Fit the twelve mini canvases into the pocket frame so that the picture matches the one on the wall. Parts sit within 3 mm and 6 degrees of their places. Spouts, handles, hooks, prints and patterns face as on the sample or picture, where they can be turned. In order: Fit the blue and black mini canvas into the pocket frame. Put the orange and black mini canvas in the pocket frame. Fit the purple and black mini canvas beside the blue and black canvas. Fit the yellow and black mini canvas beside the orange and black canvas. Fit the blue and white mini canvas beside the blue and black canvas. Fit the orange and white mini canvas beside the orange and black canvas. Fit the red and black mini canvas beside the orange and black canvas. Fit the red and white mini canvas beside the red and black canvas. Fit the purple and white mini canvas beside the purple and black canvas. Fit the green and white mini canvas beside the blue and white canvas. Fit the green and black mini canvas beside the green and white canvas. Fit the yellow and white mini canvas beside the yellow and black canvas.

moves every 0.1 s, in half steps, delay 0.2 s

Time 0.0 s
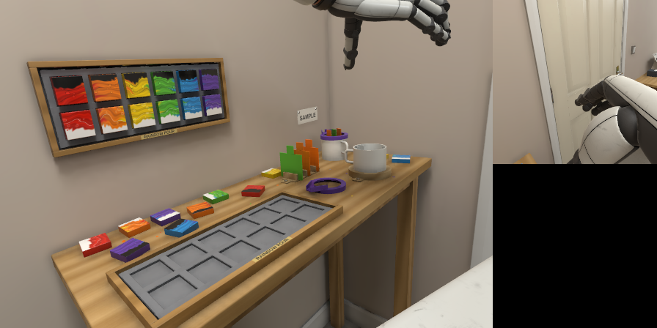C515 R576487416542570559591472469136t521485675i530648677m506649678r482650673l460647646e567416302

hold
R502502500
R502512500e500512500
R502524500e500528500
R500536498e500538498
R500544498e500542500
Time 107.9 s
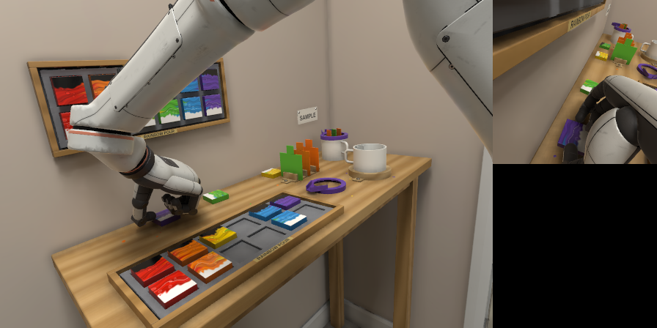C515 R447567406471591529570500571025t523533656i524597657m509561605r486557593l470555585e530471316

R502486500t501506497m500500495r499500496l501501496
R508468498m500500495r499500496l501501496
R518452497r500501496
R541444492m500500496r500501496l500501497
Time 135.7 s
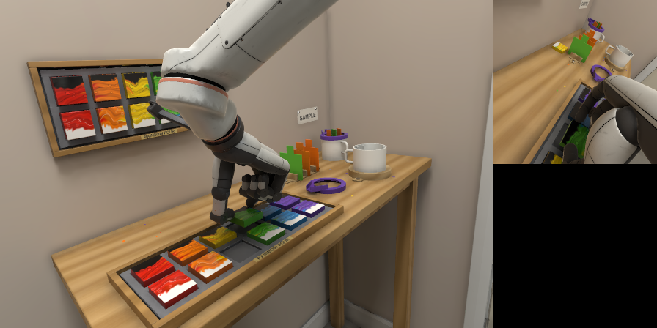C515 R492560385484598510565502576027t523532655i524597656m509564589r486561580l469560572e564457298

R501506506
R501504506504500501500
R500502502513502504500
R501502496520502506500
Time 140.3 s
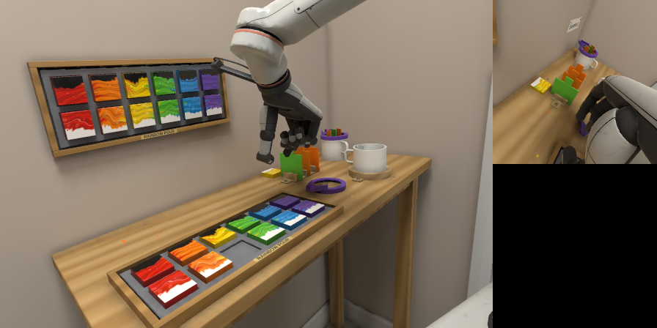C515 R516543420484598512565501576032t522529659i522603660m509562605r486557593l470555584e592457328

hold
hold
R502492500
R502482500
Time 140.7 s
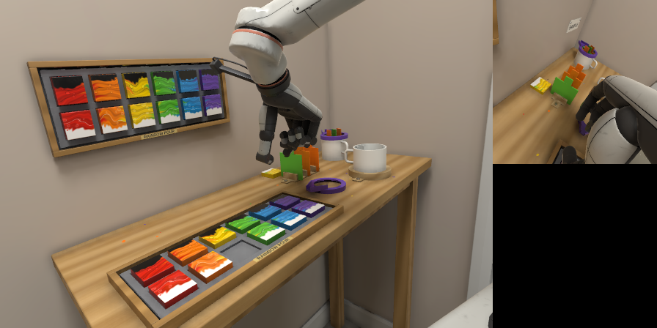C515 R515543419484598513565501576032t522529659i522603660m509562605r486557593l470555584e592457328

R502466502500496500500
R503454506500492498500
R502456512498482498500
R501470518497470496500
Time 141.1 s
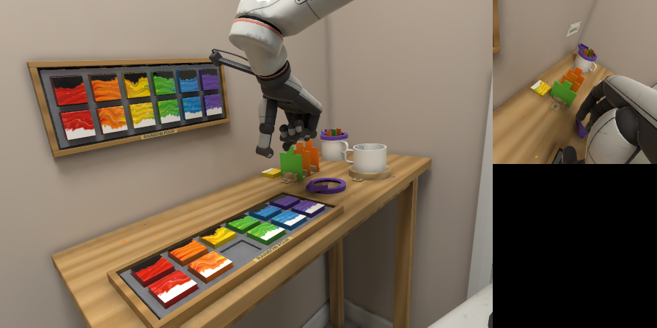C515 R515538420484598512563500577032t522529659i522603660m509562605r486557593l470555584e593457328

R500484522497464496500
R500492522497464494500
R501498524499462494500
R501500524499462496500
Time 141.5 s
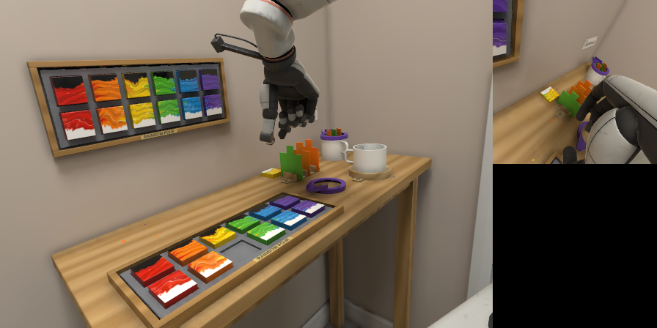C515 R515533423485599506544501590032t522529659i522603660m509562605r486557593l470555584e596457326

R502498522499464496500
R502498522501462496500
R500498522501462496500
R500498522501462496500
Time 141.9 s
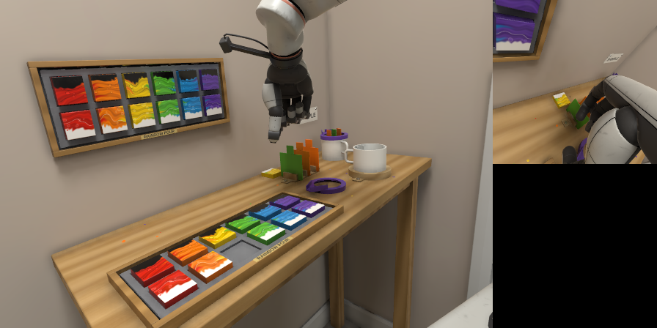C515 R515533428489599501518501598032t522529659i522603660m509562605r486557593l470555584e597457325

R500498522501464496500
R500498520501464496500
R500498520501464496500
R502500520503462495500
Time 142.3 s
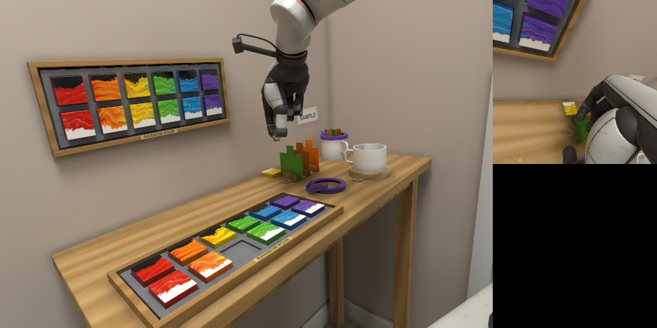C515 R515533433493600498489501599032t522529659i522603660m509562605r486557593l470555584e597457325

R502500522503462495500
R500498520503462495500
R500498520504464497500
R500500520504464497500
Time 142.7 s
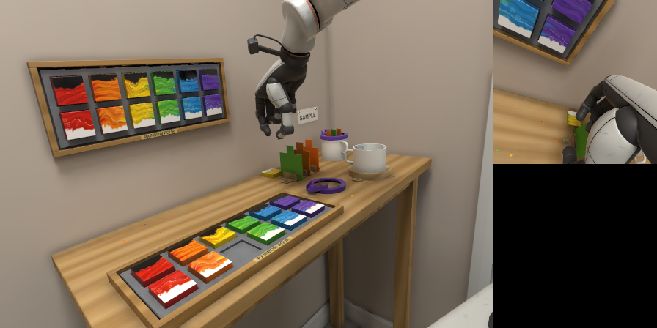C515 R515532438498600499461501592032t522529659i522603660m509562605r486557593l470555584e595457327

R502500520503462495500
R501500518503462495500
R502500520504464497500
R502498520506462497500
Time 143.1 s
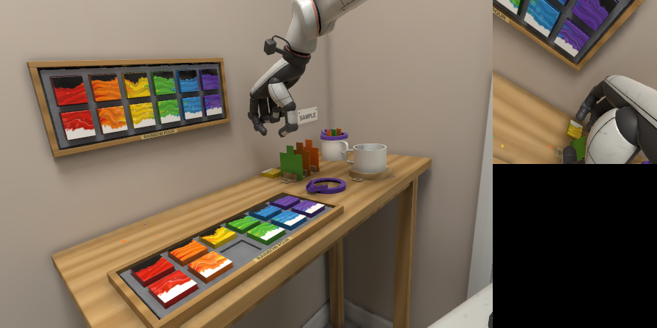C515 R515533442503600501436501577032t522529659i522603660m509562605r486557593l470555584e593457331

R501498518506462497500
R502498520506462499500
R502500520504464499500
R502500520504464497500
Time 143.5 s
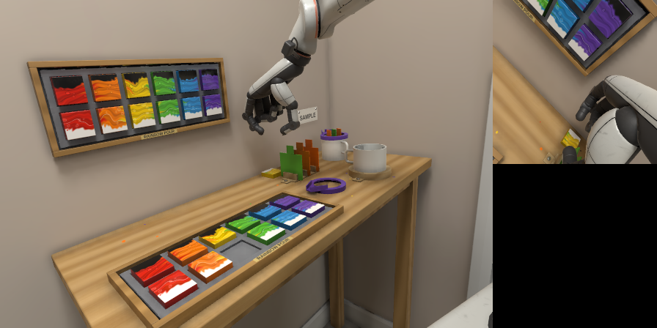C515 R515532447504600506417500556032t522529659i522603660m509562605r486557593l470555584e590458337

R501500518506462497500
R501498518506462499500
R503498518506464501500
R504500520506464499500
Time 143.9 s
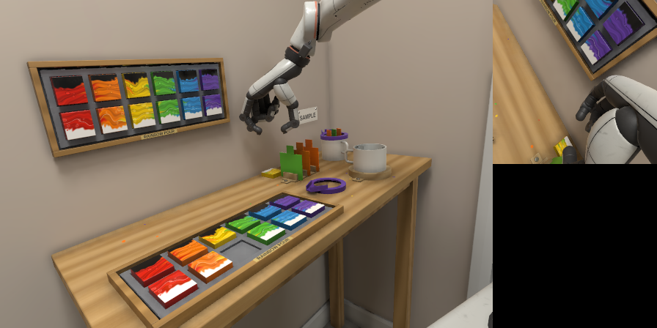C515 R514533452504599511405500530032t522529659i522603660m509562605r486557593l470555584e588459345

R504500520506462499500
R504500520506462501500
R504498520506462501500
R504498520504464501500
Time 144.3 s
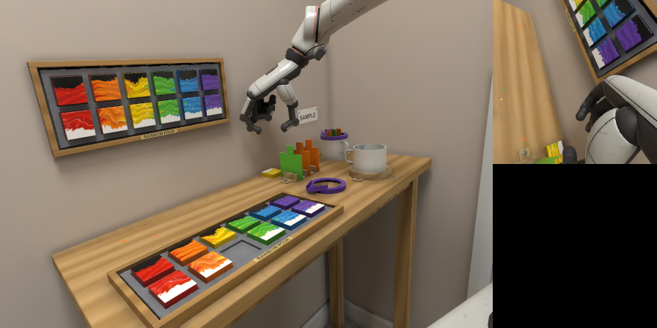C515 R515532457500599517400500502032t522529659i522603660m509562605r486557593l470555584e586462353

R504500520504464501500
R503502518506462501500
R504512520506462501500
R504524520504462501500
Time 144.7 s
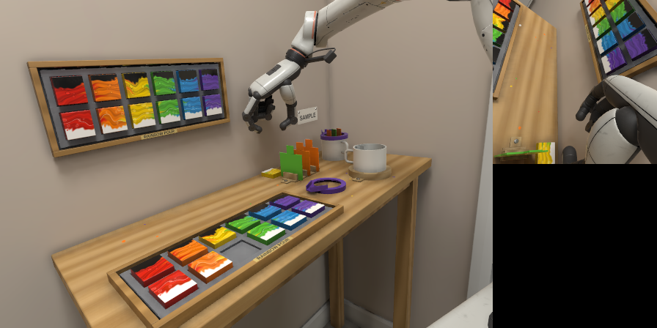C515 R514532461494598521404499474032t522529659i522603660m509562605r486557593l470555584e584466363

R504544520505464503500
R504560520505464503500
R504566522505464503500
R504566522505464503500
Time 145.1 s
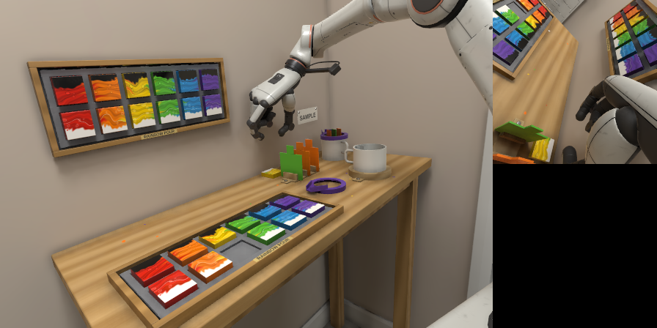C515 R515540466485596523415499447032t522529659i522603660m509562605r486557593l470555584e582472374

R503566518505470503500
R502562512502478502500
R501544506500488500500l501500501
R500524502500496500500
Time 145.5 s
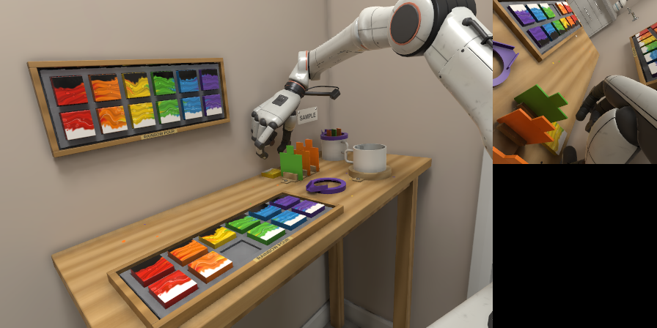C515 R515554470477595521431499428032t522529659i522603660m509562605r486557593l470555584e579481385

R500510500
R500502500500500498500
hold
R500498498
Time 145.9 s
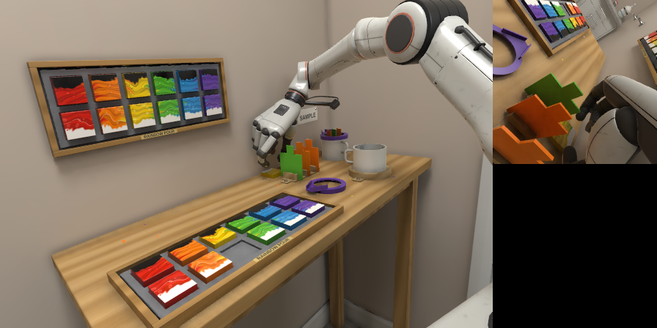C515 R515559471475595521434499425032t522530659i522603660m509562605r486557594l470555585e579484388

R500500498l500501500
R497508496
R497516496500504498500
R497522496l499500501
R498522498
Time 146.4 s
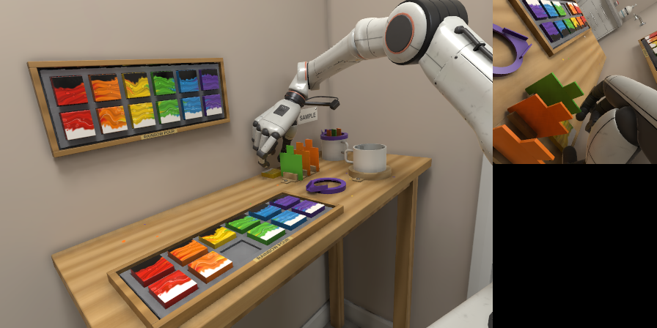C515 R515560471476595521434500425032t522530659i522603660m509562605r486557594l470556584e578484388

R498520498498502498500
R500512498t501503496i501498496
R500508498t501505496i501495496l501500500
hold
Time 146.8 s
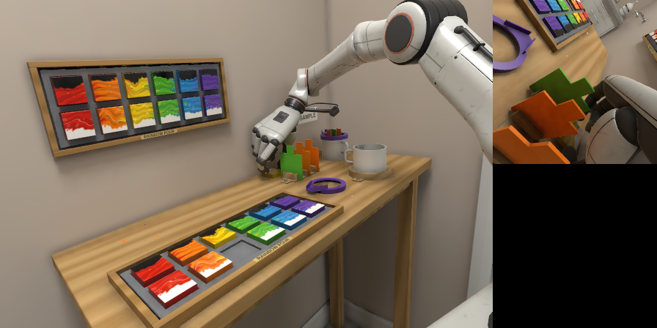C515 R514565471476595521433500426032t522530659i522603660m509562605r486557594l470556585e578484388

R500502500t501503499i501496499
Ri501495500
Rt500497502i500500501
R502500500t499500501i500498499m500500499r500500499l500500499
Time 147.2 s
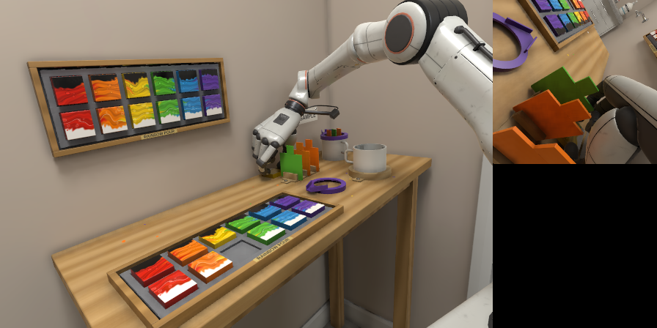C515 R514566470476595521433500426024t523534655i524598656m509562605r486557594l471556585e578484388

R502498500t499503500i500496498m500500496r500500496l500500496
R500490500t500502500i500497499m500499495
R500478500t501506498i501494499m500500495r500500496l500500496
R502456500t501506497m500500495r500500496l500500497
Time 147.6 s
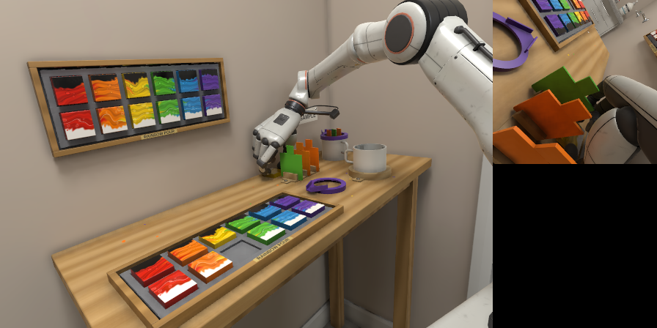C515 R514566470476595521433500426025t523533656i524597656m509562603r486557591l470556582e578484388

R502436498t501507497i501493498m500500496r499500496l500501497
R498426492498506500500t501508497m500500496r499501496l500501497
R497426484500512500500m500500496r500501496l500501497
R494428471500522498500t501507498m500500496r500501496l500501497
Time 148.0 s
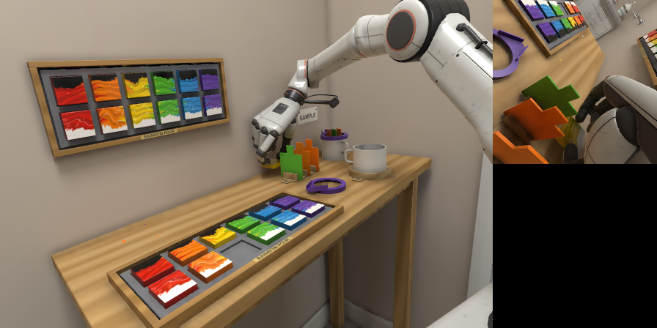C515 R514556470476595521433500426025t523533655i524597657m509562597r486557586l470557578e578483387

R492434459498532498500t501506498i501494498m500500496r500501496l500501497
R490452451500538500500t501507498i501493498m500501497l500501497
R490474451500538500500i501492497m500501497r499502498l500501498
R490490449500538502500t501508498m500502498
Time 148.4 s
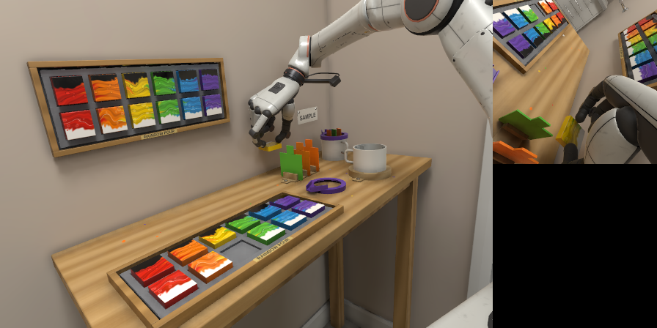C515 R513542464481595524420500440025t523533655i524597657m509562592r486558581l469558574e581474376

R490496451500538502500r499502499
R490498451500538500500r500502499
R490498451502536500500
R490498451502536502500
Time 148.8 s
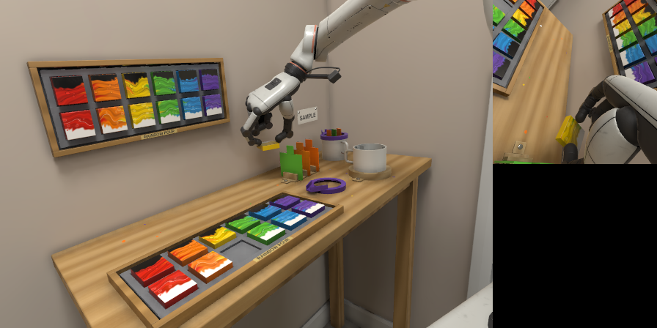C515 R511541454490595528406500467026t523533655i524597657m509564589r485560580l469559573e584464358

R490496451500538502500
R490496451500538500500
R490498451500536500500
R490498451500536500500
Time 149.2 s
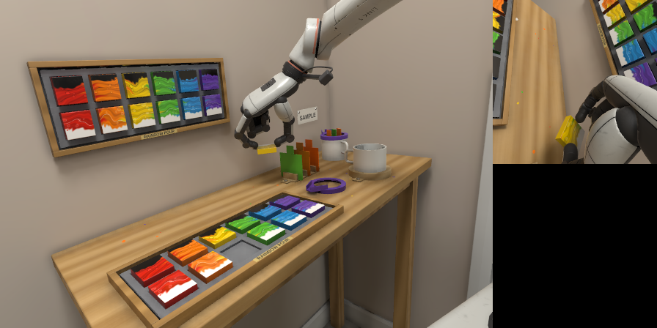C515 R509541443498595530400500495026t523533655i524597657m509564589r486561580l469559572e589459342

R491498453500538500500
R489498455502536500500
R490498457502534500500
R492498459500534500500
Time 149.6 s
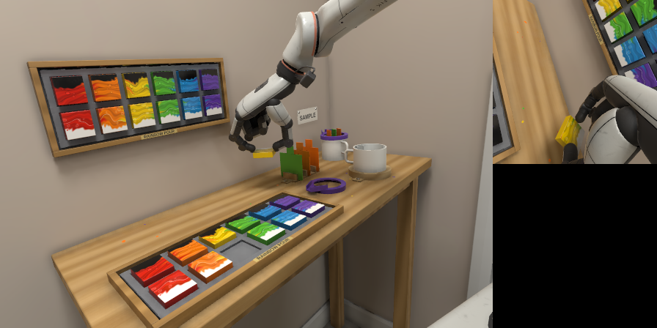C515 R507541433507595529403500523026t523533655i524597657m509564589r486561580l469559572e594457330

R492498461498534500500
R490498459498534500500
R490498457500536500500
R492500457500536500500
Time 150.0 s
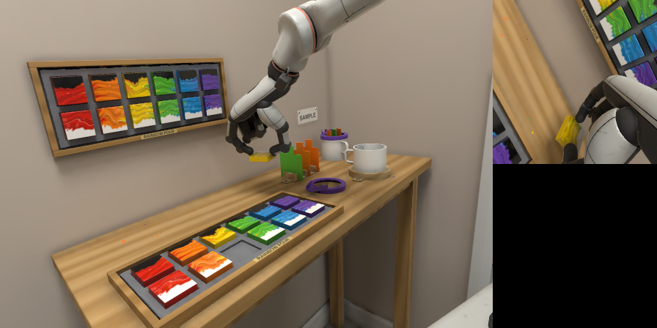C515 R506541424515595526412500547026t523533655i524597657m509564589r486561580l469559572e598457324

R492498457500538500500
R490498457500538498500
R489500455500540498500
R492500457500540498500
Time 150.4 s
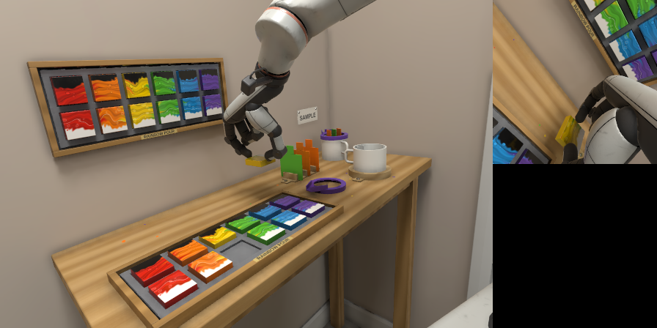C515 R504541414521595522428500570026t523533655i524597657m509564589r486561580l469559572e601457323

R492498457500538498500
R492500457498538498500
R491502455498538498500
R491502455498538498500
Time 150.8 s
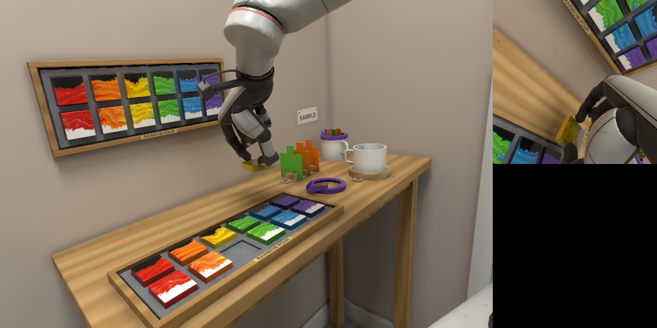C515 R502541405526595515451500587026t523533655i524597657m509564589r486561580l469559572e598457325

R491500455498540498500
R494500456498540498500
R494502456497538496500
R494502456495538497500
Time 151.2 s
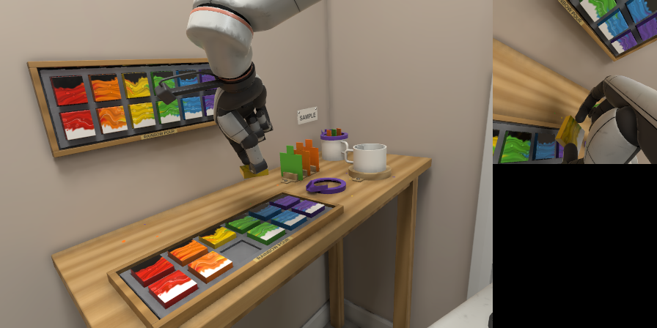C515 R500540395529595507479499598026t523533655i524597657m509564589r486561580l469559572e591457328

R491502455496540499500
R493500454498540498500
R494502456497538496500
R493502454495538497500
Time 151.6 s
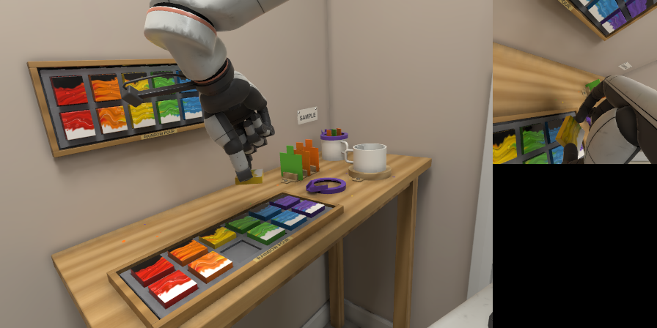C515 R498541385530596498507500600026t523533655i524597657m509564589r486561580l469559572e582458329

R493502454496540499500
R494506456496540499500
R493518454496540499500
R495534454496538499500
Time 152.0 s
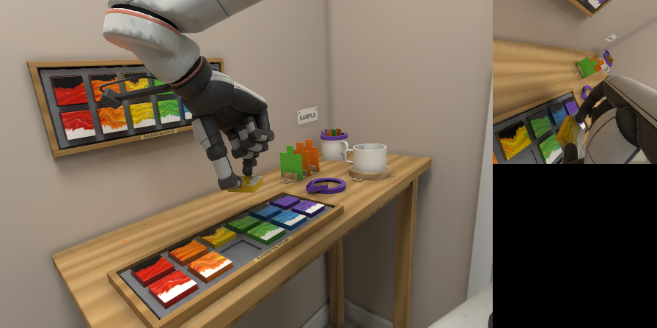C515 R496541375528596490536500593026t523533655i524597657m509564589r486561580l469559572e573460330

R495550454496538499500t500507498i502491496
R496560460496536499500
R495562466496530499500
R497550476498520498500
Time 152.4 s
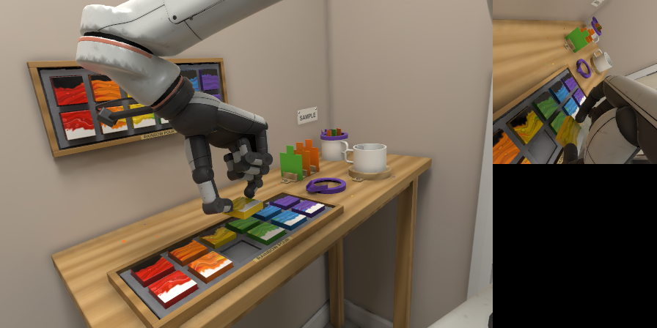C515 R494549364524595481561500579026t523532656i524596656m509564589r486561580l469559572e564463331

R500532488
R504516497498502500500
R504506499
Rt500506499i500494498
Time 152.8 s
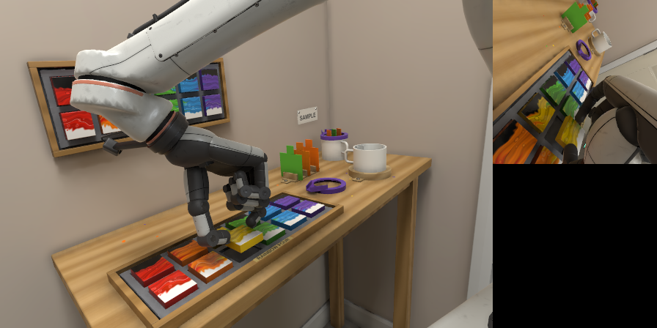C515 R493559360523595478570500571026t523532656i524596656m509564589r486561580l469559572e557466332

Rt500504499i500496499m500500501r500500501l501500501
Rm500499503r500499502l501499502
R499502504496500501500t501505498m500499504r500499503l501499503
R496512509488500502500m500499504r500499503
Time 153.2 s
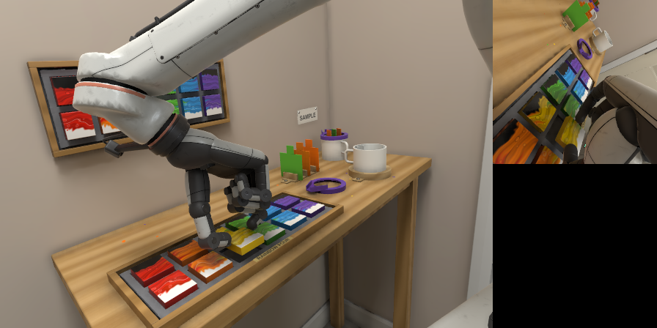C515 R494559360522595478570500571027t523532656i524596656m509564590r486561580l469559573e557466332

R494518511484500503500
R498514511486500501500l501500501
R499508506t501506499i501495498
R499504506t501505499
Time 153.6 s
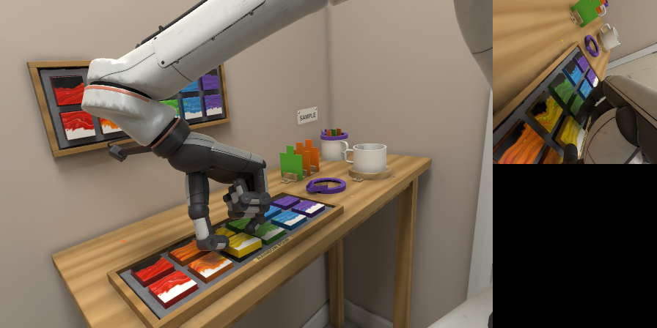C515 R492562361522593470570507571026t523532655i524596657m509563594r486560584l469558576e556467334

R501502504507500503500
R502502500517502505500
R503502495519500504500i501496499m500500501
R502500498511500504500
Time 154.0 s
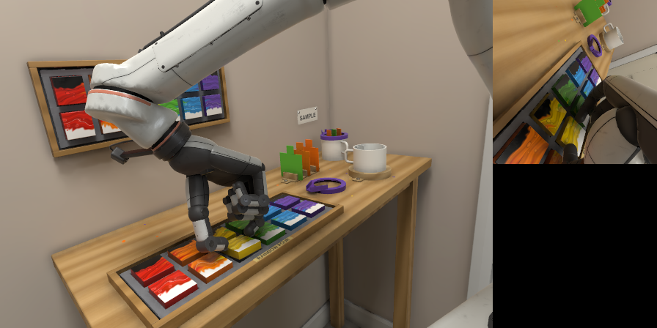C515 R492563362521593471570506571026t523532656i524596656m509563594r486560584l470558576e555467335

Rt500505499
hold
hold
Rt500502499i500498499
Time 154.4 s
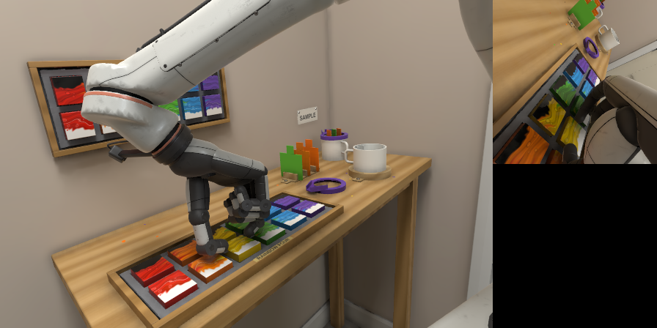C515 R492564362519596478571503571026t523532656i524596657m509563595r486560584l470558576e557466333

Rt501500500i500499500
R502498500t500499500i500501500
Rt500498500i500502500
hold
Rt500501500i500502500m500499504r500499503l500499502
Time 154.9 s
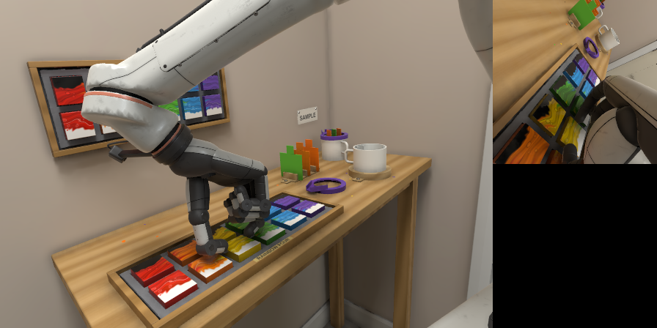C515 R492564362519596477571503571026t524532656i524596657m509563595r486560584l470558576e557466333

Rm500499505r500498504l500498503
R502498500i500502500r500500503l500499502
R502494500i499502500r500500502l501500502
R502486500
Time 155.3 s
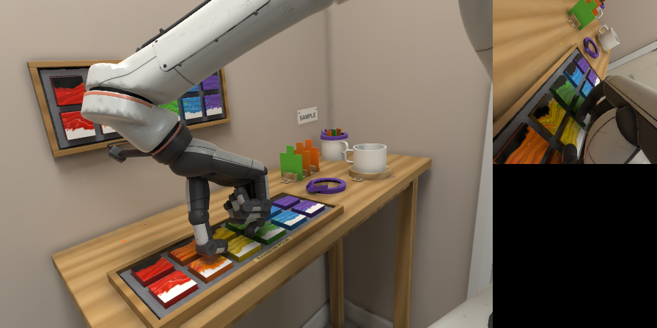C515 R492564362519596477571503571026t524532656i524598656m509562599r486558587l469556578e557466333

R502472500
R502452500
R504438499t499496503i499504504m500500502r500499502l500499502
R507434497502500502500t499497503m500500504r500500503l500500502
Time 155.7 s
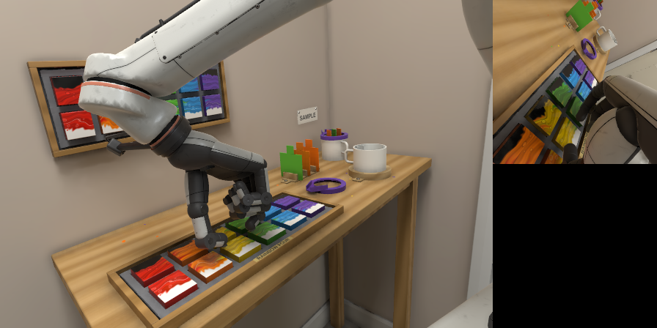C515 R492559362519596477571503571027t524532656i523600656m509562600r486559588l470557580e558466333

R516434489507500505500t499498502m500500504l500500502
R532432475514500511500m500500503r500500503l500500502
R544442467520500519500
R550460464525500522500l501500502
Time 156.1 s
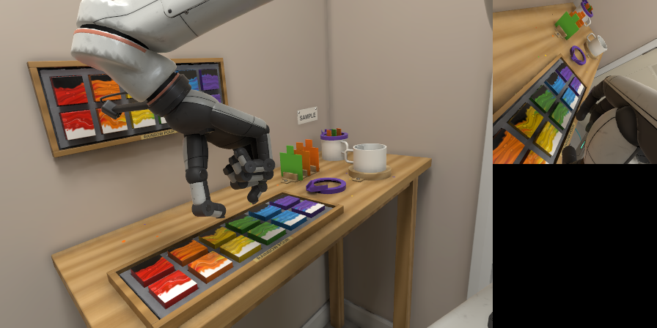C515 R494545361515597481571503571032t523529659i522604660m509562604r486558591l469556582e563463331

R554476461527502523500m500500501r500499501l501500501
R553490459527502523500
R553498459525500522500
R552500461525500522500
